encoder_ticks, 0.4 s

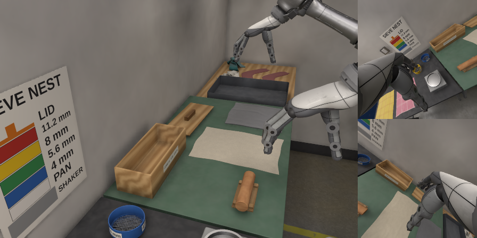R joints 108 41 -65 95 -102 96 -103, 562 33 418, 0 0 -100, 100 0 0, 104, tips 9 -10 133, 25 112 135, 7 113 135, -11 113 131. L joints -14 83 55 125 92 -95 27, 415 548 392, 0 0 -100, -100 0 0, 104, tips 9 10 133, 25 -112 135, 6 -113 135, -11 -113 131. Torso joints 753. Base. Camera 478 1100 710, 29 -85 -45, -95 -32 -2
3281,2513,1313,3133,892,3135,871,104,9,-10,133,25,112,135,7,113,135,-11,113,131,1891,2996,2675,3469,3091,968,2354,104,9,10,133,25,-112,135,6,-113,135,-11,-113,131,753,0,0,2048

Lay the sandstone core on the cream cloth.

3284,2504,1311,3125,890,3136,871,104,9,-10,133,25,112,135,7,113,135,-11,113,131,1890,2993,2673,3462,3089,970,2345,104,9,10,133,25,-112,135,6,-113,135,-11,-113,131,753,-10,-28,2020
